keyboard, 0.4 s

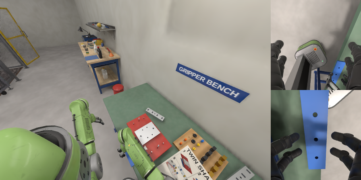R -58 804 237, 0 100 0, -86 0 -52, 61, tips 18 -39 140, 18 38 139, -18 38 139, -18 -38 140. L -320 655 337, 0 100 0, 76 0 66, 126, tips 18 74 147, 18 -74 147, -18 -74 147, -18 74 147. Base. Camera 829, 0 64 77, 100 0 0

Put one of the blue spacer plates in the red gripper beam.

R> d1 f24 q1 l1 x9 index 0 -2 -4 middle 0 -2 -4 ring 0 3 -4
